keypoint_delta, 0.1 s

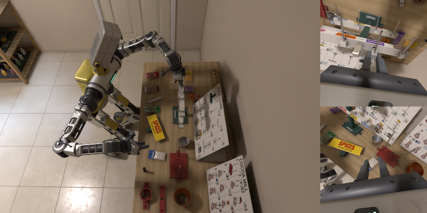R -129 1185 509, 68 66 33, 66 -34 -67, 26. L 92 1088 874, 26 97 -1, 3 1 100, 15. Base. Camera 1402, -3 84 54, 100 4 0

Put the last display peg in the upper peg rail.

R500500500 L500505500500500485500500515 B500500500
